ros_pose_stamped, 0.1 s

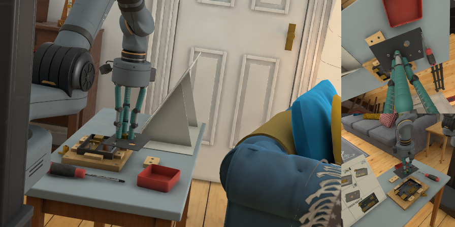R 558 -159 98, -1 0 -100, -96 -29 0, 23. Camera -883 -416 529, 97 9 -24, 13 -98 12
pose: {position: {x: 0.5576, y: -0.1594, z: 0.0977}, orientation: {x: -0.803, y: 0.595, z: 0.003, w: 0.000}}
gripper: {position: 0.0227}

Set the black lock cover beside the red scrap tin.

pose: {position: {x: 0.5240, y: -0.1978, z: 0.0967}, orientation: {x: -0.789, y: 0.615, z: 0.005, w: 0.000}}
gripper: {position: 0.0003}
